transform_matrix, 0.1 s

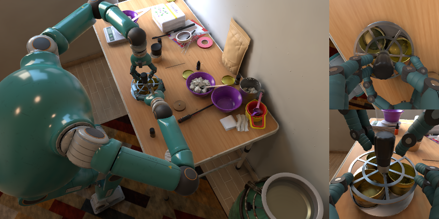R 448 50 64, 17 91 -37, 99 -14 9, 104, tips 0 -61 145, 12 60 147, -12 60 147. L 454 86 108, 1 0 -100, 84 -55 0, 36, tips 0 27 146, 12 -26 147, -12 -26 147. Base. Camera 163 -665 1030, 25 49 -84, 85 -52 -5
right matrix: -0.032 0.986 0.166 0.448 0.381 -0.141 0.914 0.050 0.924 0.092 -0.371 0.064; gripper: 0.104; thumb: 0.000 -0.061 0.145; index: 0.012 0.060 0.147; middle: -0.012 0.060 0.147
left matrix: 0.549 0.836 0.005 0.454 0.836 -0.549 0.001 0.086 0.003 0.004 -1.000 0.108; gripper: 0.036; thumb: 0.000 0.027 0.146; index: 0.012 -0.026 0.147; middle: -0.012 -0.026 0.147
base: 0.000 0.000 0.000

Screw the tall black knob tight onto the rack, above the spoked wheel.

right matrix: -0.033 0.986 0.165 0.448 0.390 -0.140 0.910 0.049 0.920 0.094 -0.379 0.059
left matrix: 0.101 0.995 0.004 0.455 0.995 -0.101 0.003 0.086 0.004 0.004 -1.000 0.107; gripper: 0.035; index: 0.012 -0.027 0.147
